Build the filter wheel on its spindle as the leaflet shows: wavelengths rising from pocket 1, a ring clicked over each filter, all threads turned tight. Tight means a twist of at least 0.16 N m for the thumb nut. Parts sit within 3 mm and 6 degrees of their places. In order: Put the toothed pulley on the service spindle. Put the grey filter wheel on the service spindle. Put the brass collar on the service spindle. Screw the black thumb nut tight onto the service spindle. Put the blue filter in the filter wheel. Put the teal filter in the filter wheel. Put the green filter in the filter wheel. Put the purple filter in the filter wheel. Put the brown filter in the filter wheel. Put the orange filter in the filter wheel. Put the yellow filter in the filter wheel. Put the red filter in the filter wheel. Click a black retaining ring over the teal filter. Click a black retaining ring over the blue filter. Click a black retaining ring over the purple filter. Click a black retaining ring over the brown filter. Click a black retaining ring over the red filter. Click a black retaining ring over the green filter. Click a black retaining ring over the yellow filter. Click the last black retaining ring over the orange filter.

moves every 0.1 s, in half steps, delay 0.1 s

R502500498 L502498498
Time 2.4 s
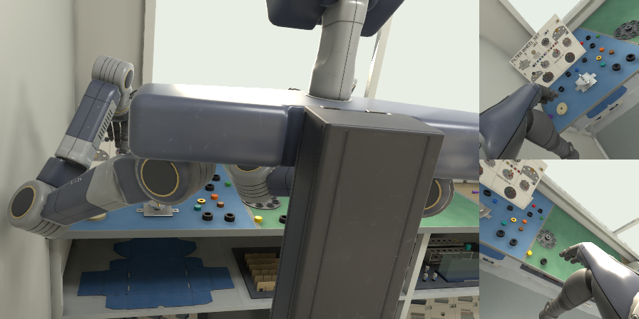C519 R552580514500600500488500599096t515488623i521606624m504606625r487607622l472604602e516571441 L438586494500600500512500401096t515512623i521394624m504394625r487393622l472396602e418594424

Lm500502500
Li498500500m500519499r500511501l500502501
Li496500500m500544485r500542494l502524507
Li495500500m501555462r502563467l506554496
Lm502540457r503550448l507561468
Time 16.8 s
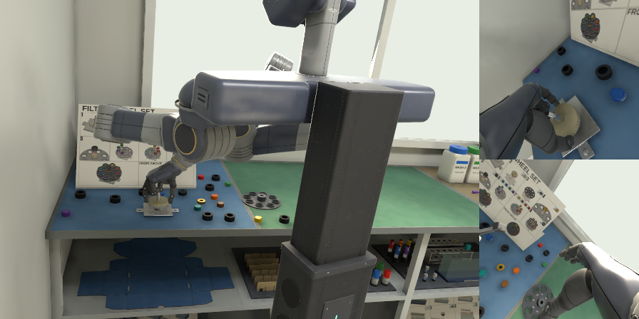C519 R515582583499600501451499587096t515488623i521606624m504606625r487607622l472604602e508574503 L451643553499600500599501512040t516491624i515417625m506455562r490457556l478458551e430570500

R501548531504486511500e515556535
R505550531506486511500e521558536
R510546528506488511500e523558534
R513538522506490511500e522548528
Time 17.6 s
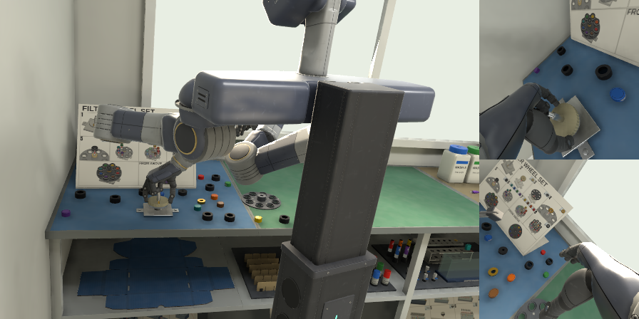C519 R516597592488599506440488579096t515488623i521606624m504606625r487607622l472604602e514591513 L451643553499600500599501512040t516491624i515417625m506455562r490457556l478458551e430570500

Lt499482498l500500499
hold
hold
hold
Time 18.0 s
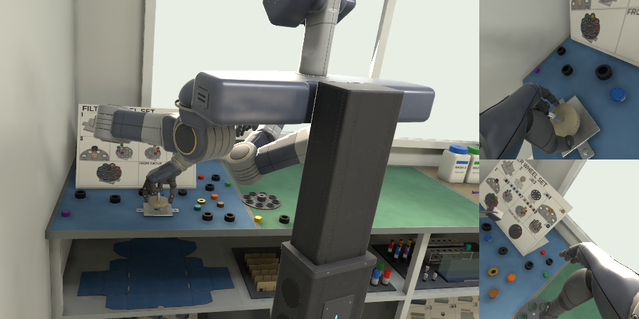C519 R516597592487599506440488579096t515488623i521606624m504606625r487607622l472604602e514591513 L451643553499600500599501512040t515491624i515417625m506455562r490457556l478458551e430570500

R502498498
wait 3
R502496500502500500500
R503490507504500501500
R502480514508498501500e505504519
R500468524514496502500e508508528
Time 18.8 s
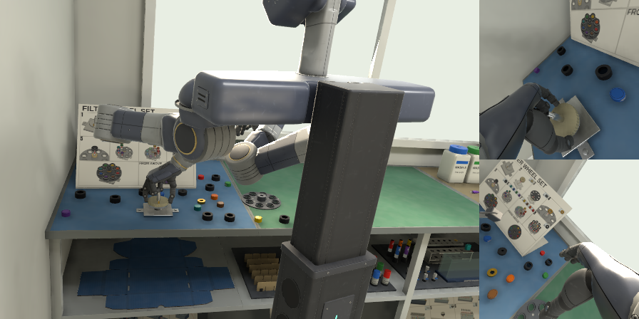C519 R516596593487599508440486579096t515488623i521606624m504606625r487607622l472604602e514591514 L451643553499600500599501512040t515491624i515417625m506455562r490457556l478458551e430570500

R501460531517496505500e511508534
R501450535521494505500e514510541
R501442536526492504500e519512547
R498436538530490503500e524514552
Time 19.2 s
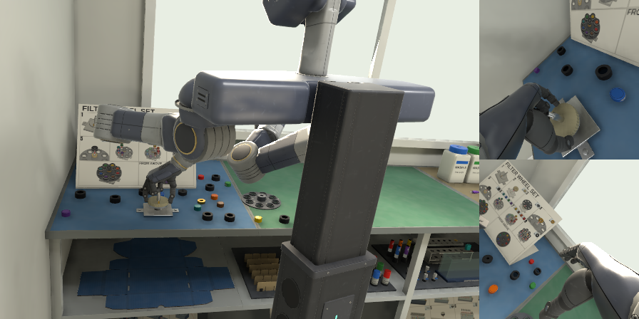C519 R516586601484596521437473573096t515488623i521606624m504606625r487607622l472604602e517593523 L451643553499600500599501512040t515491624i515417625m506455562r490457556l478458551e430570500

R498432538532488501500e530516557
R499432534533486497500e535516560
R497434530533484495500e543516563
R494440523533480493500e553518565
